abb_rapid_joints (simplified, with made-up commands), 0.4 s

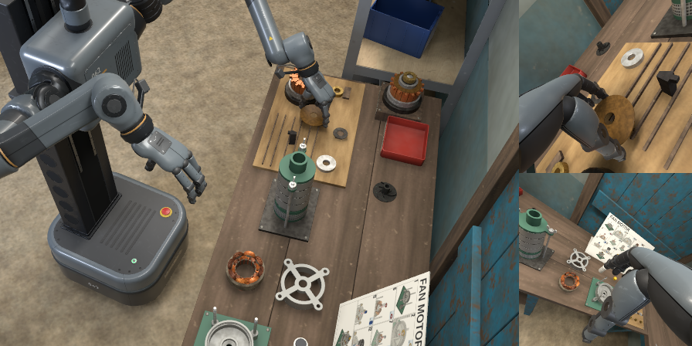R joints 40 102 -1 128 97 -85 48, 479 -288 1184, 0 0 -100, 100 0 0, 96, tips 17 -13 122, 29 106 123, 6 107 125, -18 107 121. L joints 95 84 -122 109 64 -21 48, 612 315 856, 0 0 -100, -96 27 0, 57, tips 16 4 124, 28 -95 126, 6 -44 65, -13 -41 58. Torso joints 589. Base. Camera 877 -877 2143, -20 56 -80, 91 41 5
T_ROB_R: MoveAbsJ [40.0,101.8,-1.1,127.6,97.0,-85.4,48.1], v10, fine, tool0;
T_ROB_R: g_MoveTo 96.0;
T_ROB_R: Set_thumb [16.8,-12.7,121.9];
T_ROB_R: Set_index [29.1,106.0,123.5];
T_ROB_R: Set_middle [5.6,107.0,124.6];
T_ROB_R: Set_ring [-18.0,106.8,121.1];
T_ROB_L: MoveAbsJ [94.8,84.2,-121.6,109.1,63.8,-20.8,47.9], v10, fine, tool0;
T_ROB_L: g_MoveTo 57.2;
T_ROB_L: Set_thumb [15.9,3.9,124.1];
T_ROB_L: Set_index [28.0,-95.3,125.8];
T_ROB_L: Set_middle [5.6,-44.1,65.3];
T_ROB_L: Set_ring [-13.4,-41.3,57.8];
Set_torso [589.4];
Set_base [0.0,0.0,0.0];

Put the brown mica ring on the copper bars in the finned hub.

T_ROB_R: MoveAbsJ [40.5,101.6,-1.6,127.6,96.8,-85.6,48.1], v10, fine, tool0;
T_ROB_L: MoveAbsJ [104.1,95.7,-120.1,115.8,77.1,-31.1,36.1], v300, fine, tool0;
T_ROB_L: g_MoveTo 42.6;
T_ROB_L: Set_thumb [17.9,-5.2,126.1];
T_ROB_L: Set_index [27.0,-86.4,126.8];
T_ROB_L: Set_middle [5.6,-45.2,63.4];
T_ROB_L: Set_ring [-13.4,-43.4,56.1];
